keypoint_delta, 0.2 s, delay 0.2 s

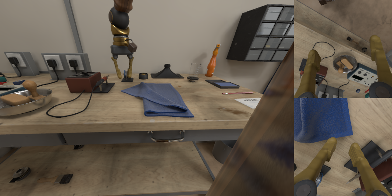R -104 112 460, 0 100 0, -90 0 -43, 27. L -279 -45 107, 0 100 0, -67 0 -74, 100. Camera 192, 1 45 89, 100 -1 0

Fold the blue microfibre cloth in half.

R502518497500500500500500500 L500500500
